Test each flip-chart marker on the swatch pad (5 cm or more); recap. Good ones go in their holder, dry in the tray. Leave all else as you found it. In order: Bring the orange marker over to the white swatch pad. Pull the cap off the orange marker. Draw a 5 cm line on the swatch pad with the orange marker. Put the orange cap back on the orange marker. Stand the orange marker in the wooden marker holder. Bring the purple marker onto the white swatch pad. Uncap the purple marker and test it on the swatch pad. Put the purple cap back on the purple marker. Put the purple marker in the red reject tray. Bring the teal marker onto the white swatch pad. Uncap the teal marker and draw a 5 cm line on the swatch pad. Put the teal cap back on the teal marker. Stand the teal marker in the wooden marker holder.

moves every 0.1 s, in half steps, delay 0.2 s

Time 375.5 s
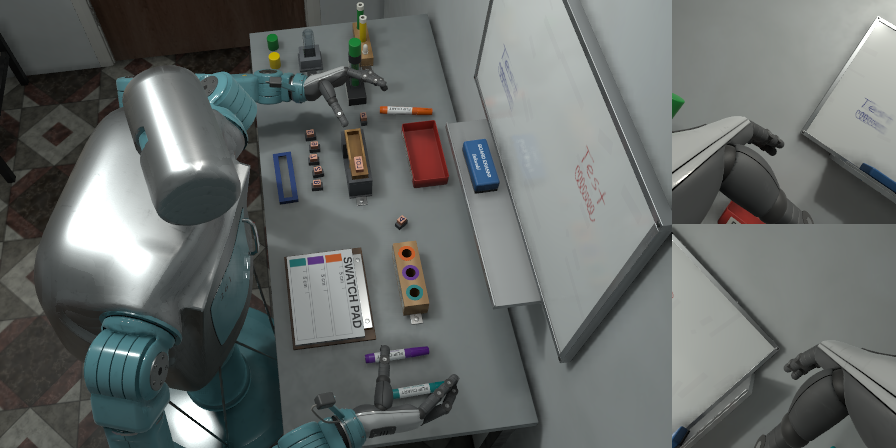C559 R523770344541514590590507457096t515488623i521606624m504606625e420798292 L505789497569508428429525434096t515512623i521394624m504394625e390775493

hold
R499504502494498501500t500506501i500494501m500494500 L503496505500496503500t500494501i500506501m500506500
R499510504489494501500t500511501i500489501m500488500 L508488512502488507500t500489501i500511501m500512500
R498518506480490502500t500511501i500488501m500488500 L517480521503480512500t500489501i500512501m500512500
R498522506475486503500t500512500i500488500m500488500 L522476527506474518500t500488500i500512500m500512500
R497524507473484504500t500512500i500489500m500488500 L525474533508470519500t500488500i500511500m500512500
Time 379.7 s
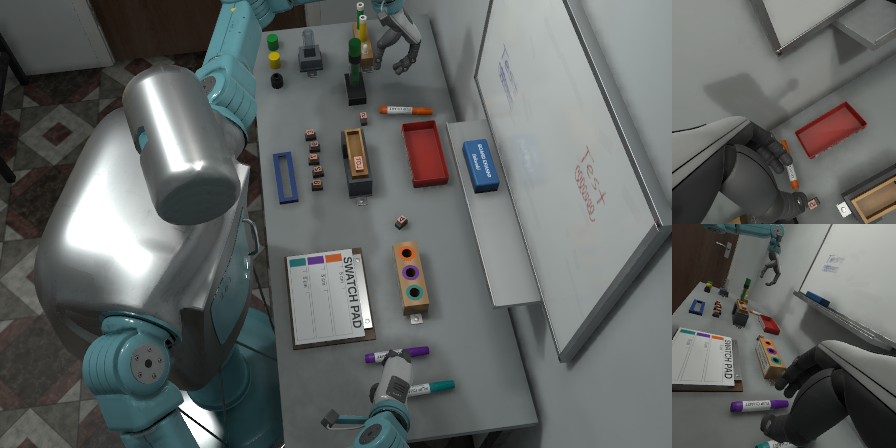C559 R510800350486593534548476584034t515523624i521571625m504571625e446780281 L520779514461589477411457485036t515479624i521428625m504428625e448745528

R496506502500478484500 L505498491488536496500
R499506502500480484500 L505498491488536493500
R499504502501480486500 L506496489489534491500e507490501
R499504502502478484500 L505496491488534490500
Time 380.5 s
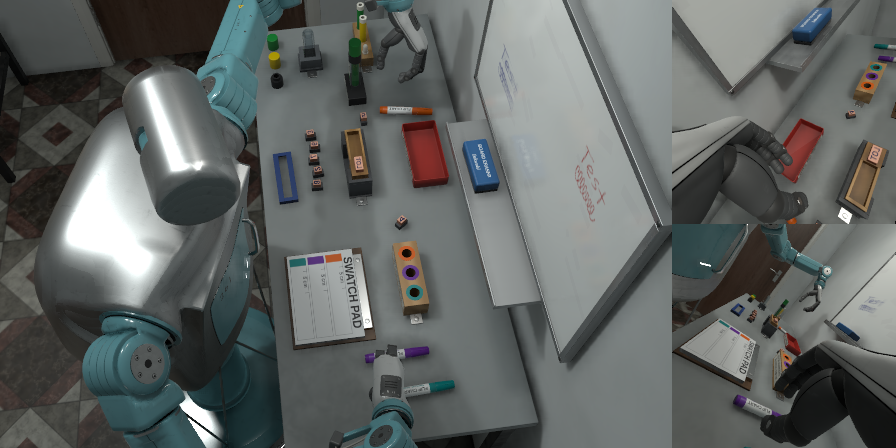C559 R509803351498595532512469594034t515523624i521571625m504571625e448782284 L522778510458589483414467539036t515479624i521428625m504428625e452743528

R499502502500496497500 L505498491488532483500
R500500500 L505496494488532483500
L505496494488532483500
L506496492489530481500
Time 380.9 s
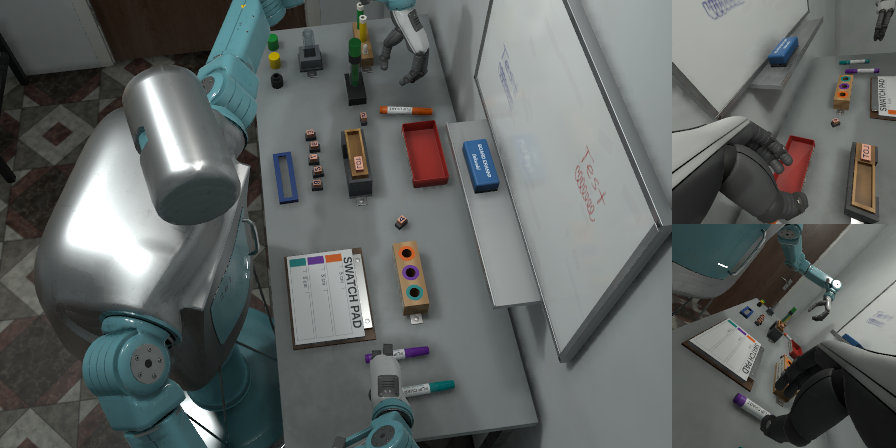C559 R509803351501595532504467594034t515523624i521571625m504571625e448782284 L523777508465592484424481562036t515479624i521428625m504428625e454743527

L506498492489530478500
L505496494487528477500
L505496494489528476500
L505498494489528476500
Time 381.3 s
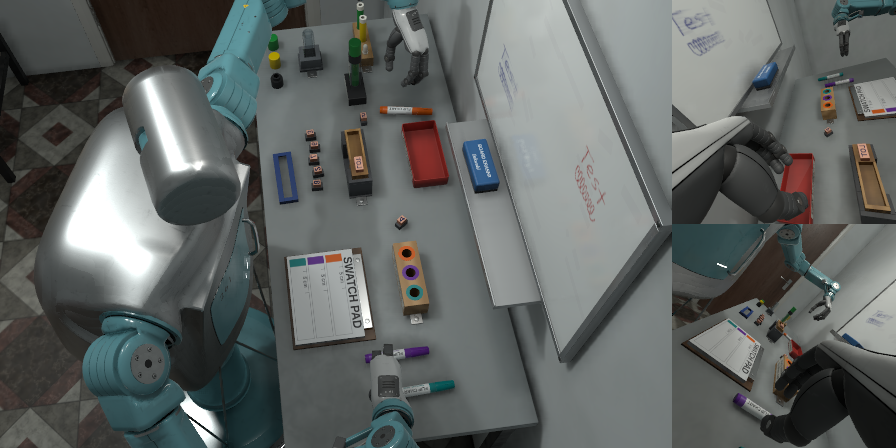C559 R509803351501595533504467594034t515523624i521571625m504571625e448782284 L525776506475596483438498578036t515479624i521428625m504428625e455743527

L505498494489528476500
L506498492489526476500
L507498495490524474500
L507496495490524474500
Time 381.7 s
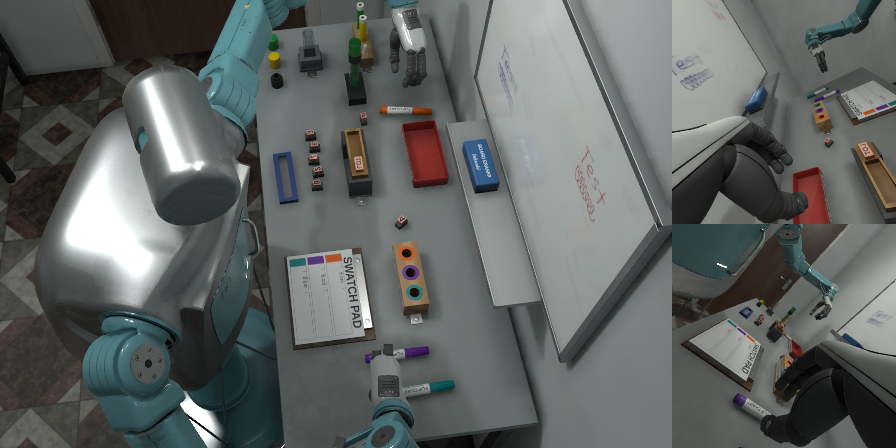C559 R509803351501595533504467594034t515523624i521571625m504571625e448782284 L526776505489597479457515589036t515479624i521428625m504428625e455743527

L505498494490522471500
L507498495489522468500e496496502
L507500495488522470500e496498499
L507500495490520471500e503500500
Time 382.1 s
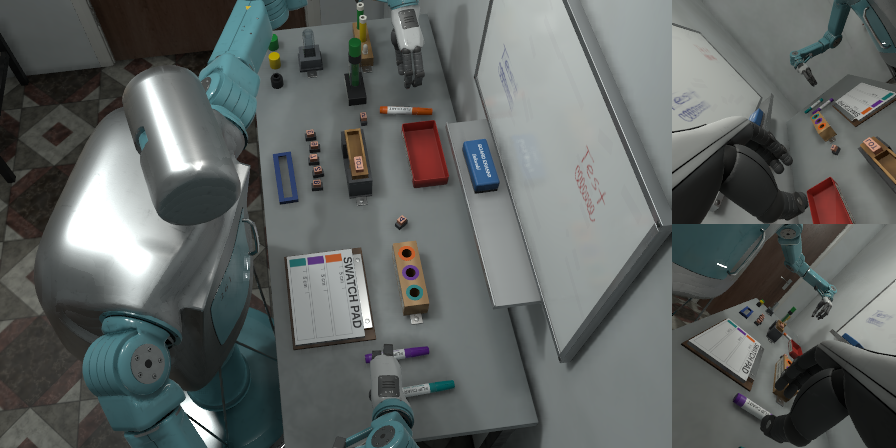C559 R509803351501595533504467594034t515523624i521571625m504571625e448782284 L528775503505596472477529593036t515479624i521428625m504428625e456744527

L507500495490520471500
L505500497492518475500
L505500497493512479500
L502500497496506489500
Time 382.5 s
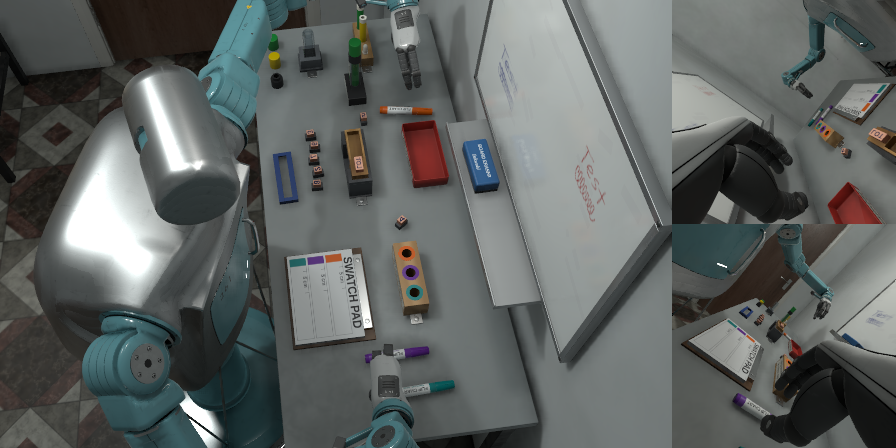C559 R509803351501595533504467594034t515523624i521571625m504571625e448782284 L530775502520590463498539592036t515479624i521428625m504428625e456744527

L500502500498504496500
L500500500
hold
hold
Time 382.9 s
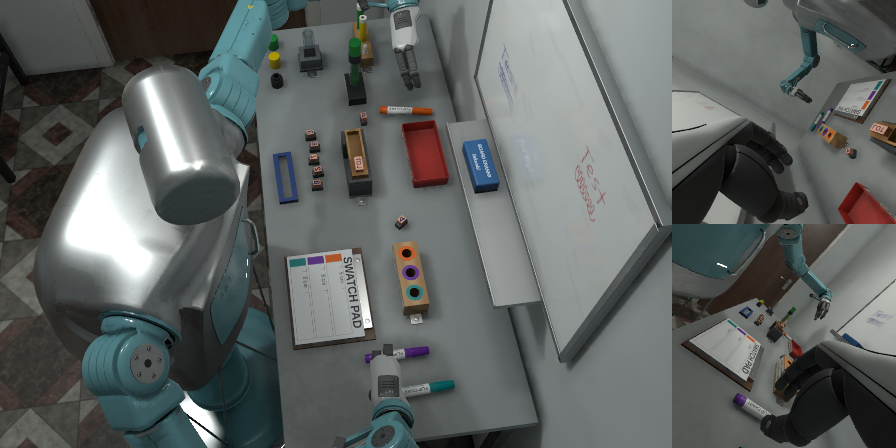C559 R509803351501595533504467594034t515523624i521571625m504571625e448782285 L531775501525588459506541591036t515479624i521428625m504428625e456744527

B497504500
B488513498
B478524497
B469533496
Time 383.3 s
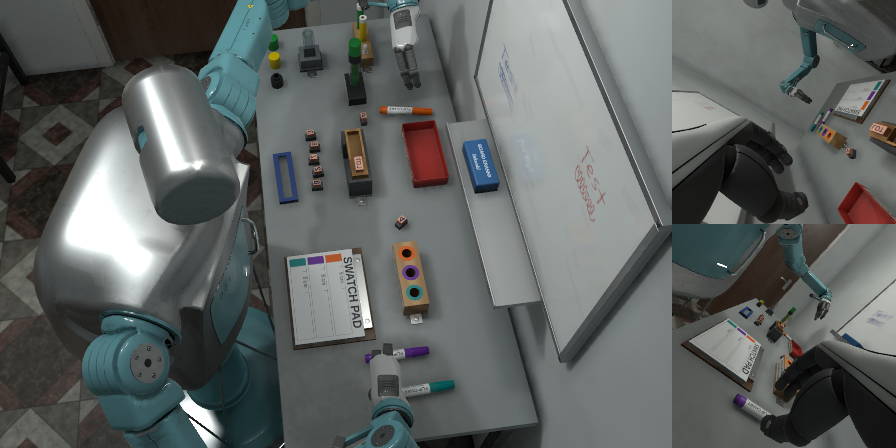C559 R509803352501594533504467594034t515523624i521571625m504571625e448782285 L531775502525588459506541591036t515479624i521428625m504428625e456744527

B465537496
B466537496
L500500500 B471532496
B479523497
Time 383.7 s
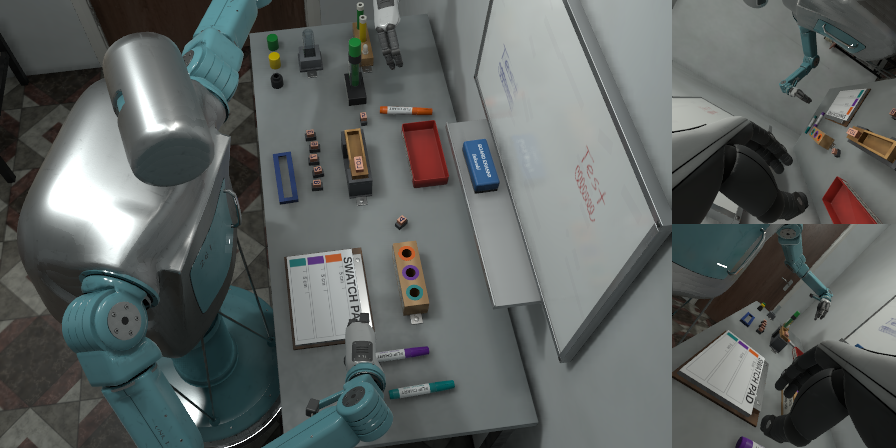C559 R498803368502595532505467594034t515523624i521571625m504571625e438782300 L521775518524588459507541591036t515479624i521428625m504428625e448744542

B490511498
hold
hold
hold
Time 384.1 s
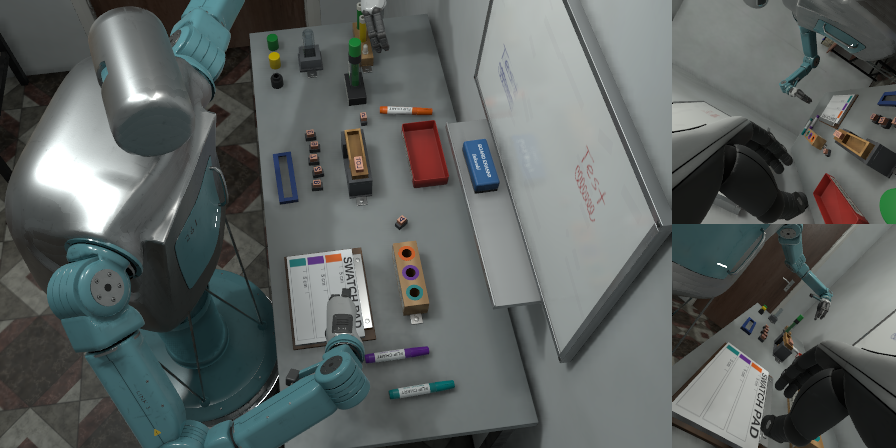C559 R491803378502595532506468594034t515523624i521571625m504571625e429782312 L516775528524588458508541591036t515479624i521428625m504428625e442744555

hold
hold
hold
L512522497506500499500
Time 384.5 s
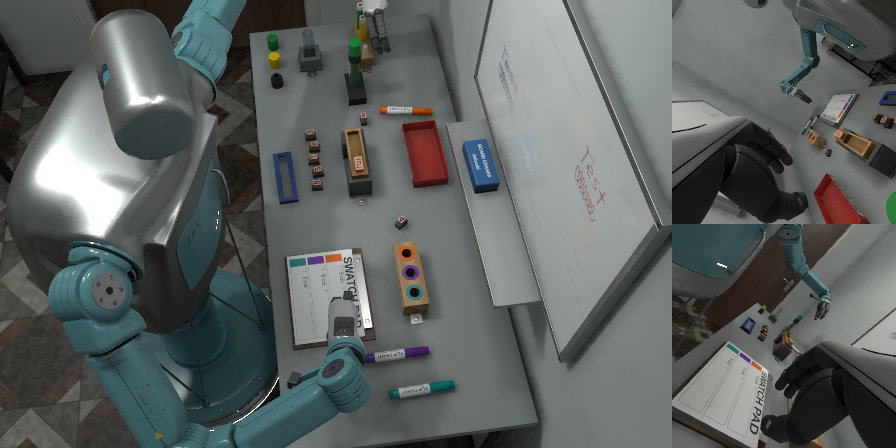C559 R492803377502595532506468594034t515523624i521571625m504571625e430782312 L517775527524588459508541591036t515479624i521428625m504428625e443744554

L525546494510500500500
L539570493514500498500
L549586490520500498500
L553594488521500499500
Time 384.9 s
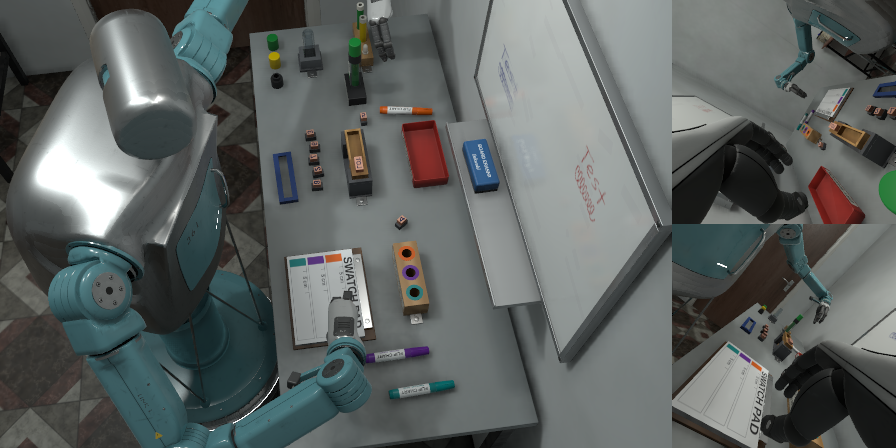C559 R492803377502595532506468594034t515523624i521571625m504571625e430782312 L520781526524590463508537593036t515479624i521428625m504428625e445742554

L552592490520500498500
L542574492517500498500
L528550494512500497500
L515524497
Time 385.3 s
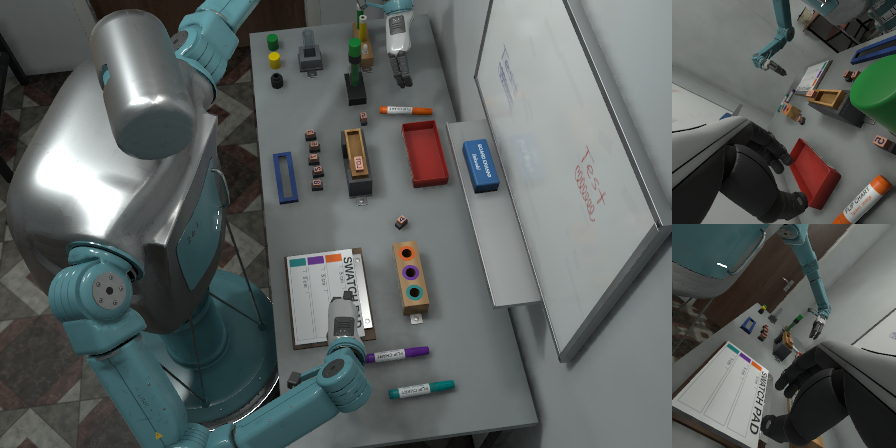C559 R492803377502595532506468594034t515523624i521571625m504571625e430782312 L531801525525594476509523597036t515479624i521428625m504428625e460734548

L504508501
hold
hold
hold
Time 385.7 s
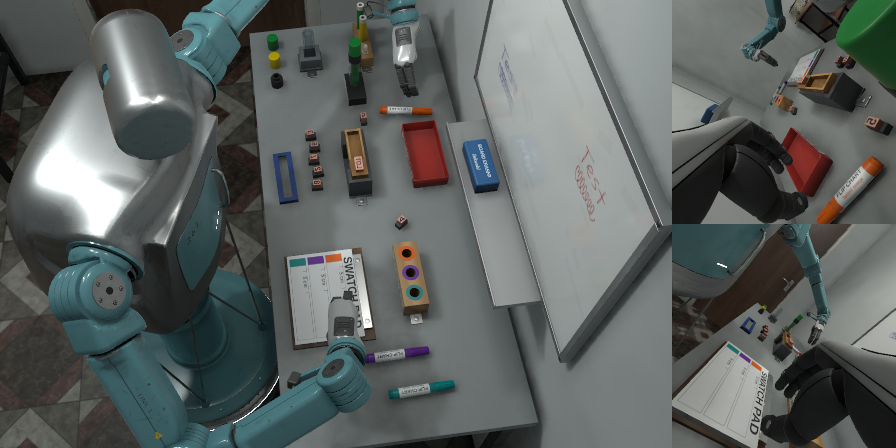C559 R492803377502595532506468594034t515523624i521571625m504571625e430782312 L534806524526594479509519598036t515479624i521428625m504428625e465734546

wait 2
L499498502
L499496507502498501500
L497494513503498500500
L495492519503496500500
L494488523503496500500
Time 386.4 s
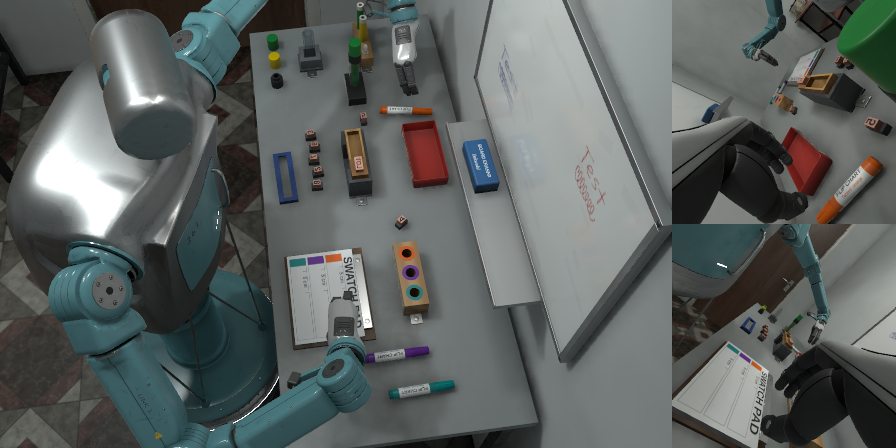C559 R492803377502595532506467594034t515523624i521571625m504571625e430782312 L534805525526595480508518598036t515479624i521428625m504428625e465734546

L493488528506496499500
L491488531506496499500e484492510
L488488531504494501500e483490509
L487486533504494501500e478498511
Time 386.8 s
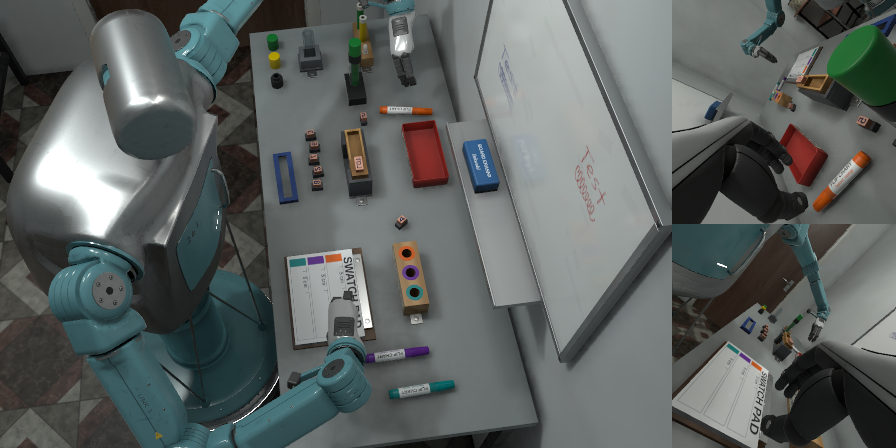C559 R492803377502595533506467594034t515523624i521571625m504571625e430782312 L532803531527595484505515599036t515479624i521428625m504428625e462734548

L484490533503494502500e478500511
L484494533502492501500e480502512
L483498530502492501500e477506513
L482500526500494503500e477514510
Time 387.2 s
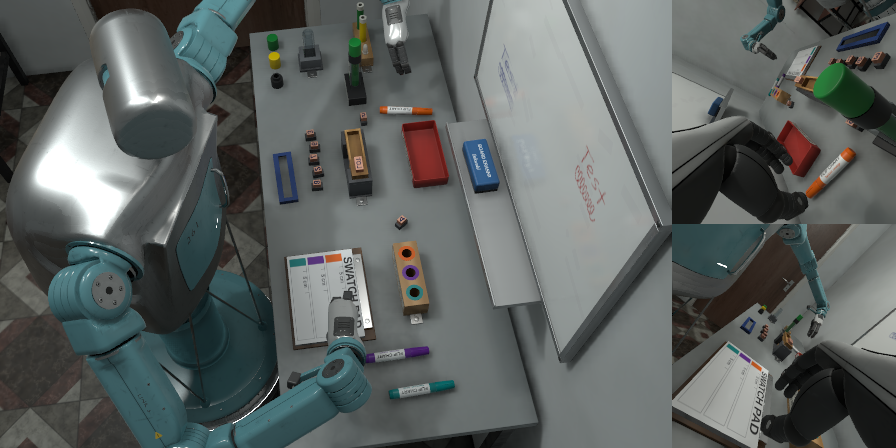C559 R492803377502595533506467594034t515523624i521571625m504571625e430782312 L529800538527596487500513599036t515479624i521428625m504428625e457734550

L481506521502496504500e481518508
L483510515499496504500
L487512507499496504500
L489514501499498504500e489522504
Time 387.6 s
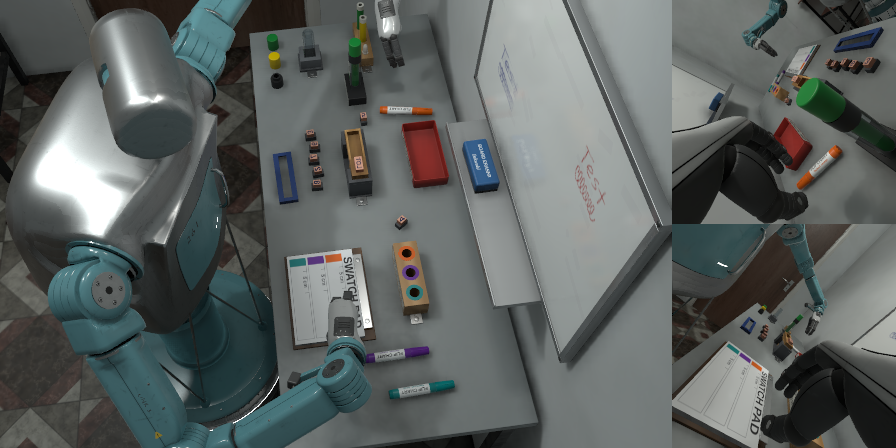C559 R492803377502595533506467594034t515523624i521571625m504571625e430782312 L525801543526596489496512599036t515479624i521428625m504428625e453736552

L492516494496500505500e503498500
L497518488496500505500e500496500
Re499500502 L502514481498502503500e497546498
L506516477496504505500e497562495
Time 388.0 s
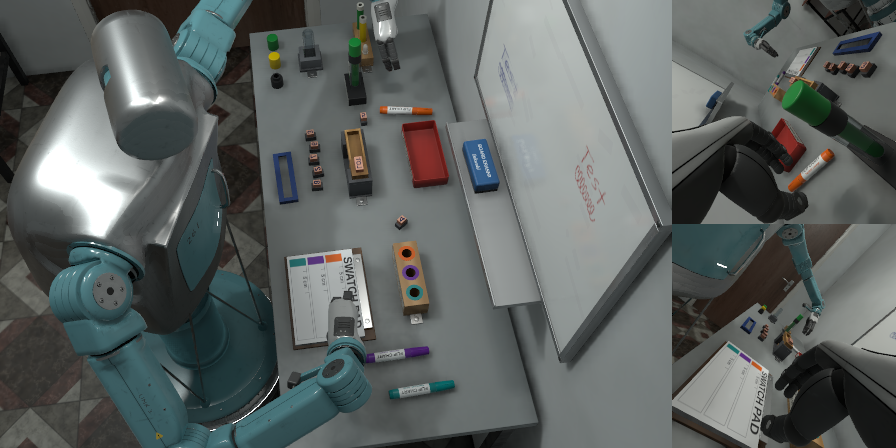C559 R492803377502595532506468594034t515523624i521571625m504571625e430783312 L523804543523597487494514599036t515479624i521428625m504428625e452738552

L516520461496508505500e516560490
L524524445498512506500e525556484
L530516440498514506500e533546481
L528506448500512503500e531526484
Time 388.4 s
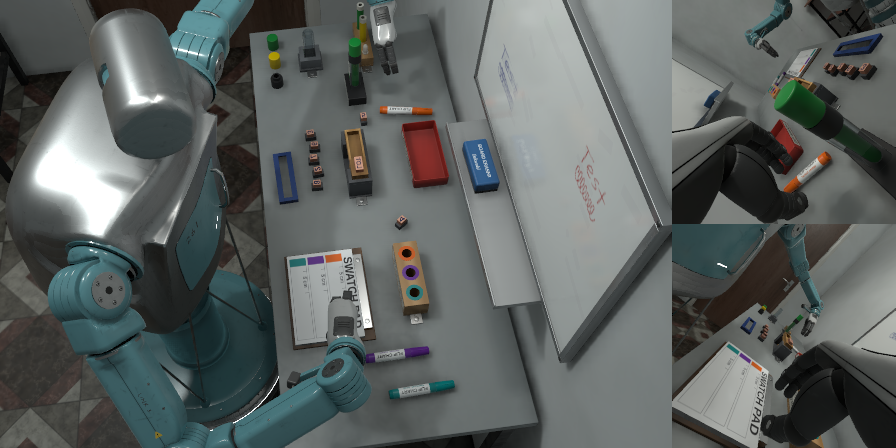C559 R492803377502595532506467594034t515523624i521571625m504571625e430782312 L522807541520597486494515599036t515479624i521428625m504428625e450743552

L520500465502508501500e524514489
L515498471502508501500e519510489
L517498473502506501500e520506491
L517496475501506498500e519502492
